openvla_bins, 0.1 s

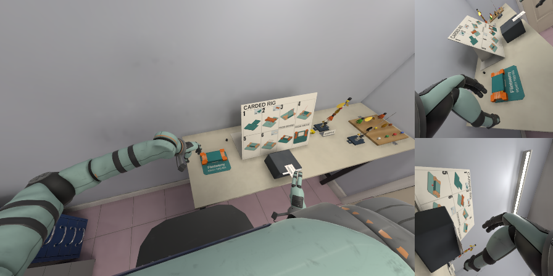R 376 185 584, 54 -36 76, -13 -93 -34, 70, tips 12 -2 105, 18 81 106, 3 81 106. L -64 82 615, -2 61 79, -68 57 -46, 48, tips 13 -9 104, 18 -69 105, 4 -70 105. Base. Head -15 51. Camera 682, 1 -61 -80

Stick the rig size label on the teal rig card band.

130 127 135 128 128 128 183 128 133 128 128 124 128 128 123 128 128 128 128 128 128 128 151 128 128 128 128 128 128 128 128 128 128 128 128 128 128
